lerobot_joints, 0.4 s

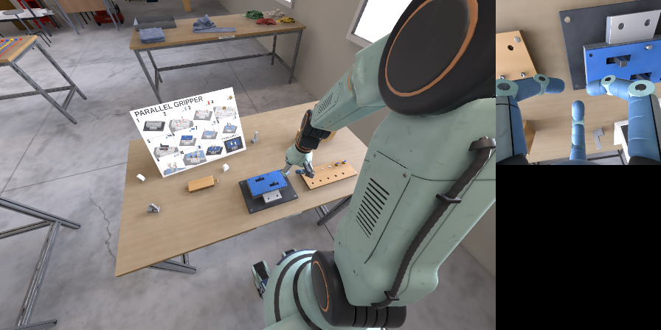R joints 19 11 129 15 33 -85, 344 -100 90, 6 8 -100, 60 80 10, 30, tips 0 -28 133, 18 10 133, -18 10 133. Torso joints 278. Base. Camera 41 187 658, 55 -19 -81, -32 -95 0
{"j1.pos": 19.5, "j2.pos": 10.8, "j3.pos": 128.5, "j4.pos": 15.0, "j5.pos": 32.6, "j6.pos": -85.0, "grip.pos": 21, "thumb_x.pos": 0.0, "thumb_y.pos": -28.1, "thumb_z.pos": 132.9, "index_x.pos": 17.7, "index_y.pos": 10.0, "index_z.pos": 132.7, "middle_x.pos": -17.8, "middle_y.pos": 10.0, "middle_z.pos": 132.7, "t1.pos": 277.8, "forward.pos": 0.0, "left.pos": 0.0, "turn_left.pos": 0.0}

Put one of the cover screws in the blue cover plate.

{"j1.pos": 21.6, "j2.pos": 11.3, "j3.pos": 127.9, "j4.pos": 13.6, "j5.pos": 32.3, "j6.pos": -76.0, "grip.pos": 15, "thumb_x.pos": 0.0, "thumb_y.pos": -20.3, "thumb_z.pos": 132.4, "index_x.pos": 15.8, "index_y.pos": 8.6, "index_z.pos": 132.6, "middle_x.pos": -15.4, "middle_y.pos": 8.8, "middle_z.pos": 132.7, "t1.pos": 277.9, "forward.pos": -0.1, "left.pos": 0.2, "turn_left.pos": 0.0}
